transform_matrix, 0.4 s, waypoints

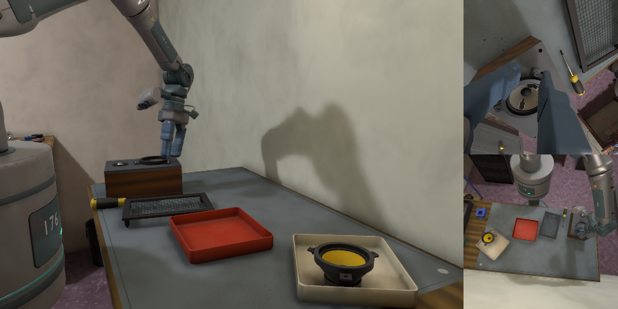R 371 489 927, -19 -22 -96, -63 -72 29, 30. Base. Camera 365 -644 1140, 18 96 -19, 98 -19 -2
matrix: 0.753 -0.629 -0.193 0.371 -0.658 -0.720 -0.220 0.489 -0.001 0.293 -0.956 0.927; gripper: 0.030
base: 0.000 0.000 0.000

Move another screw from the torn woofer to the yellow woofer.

matrix: 0.747 -0.635 -0.198 0.377 -0.665 -0.714 -0.220 0.479 -0.002 0.296 -0.955 0.920; gripper: 0.013
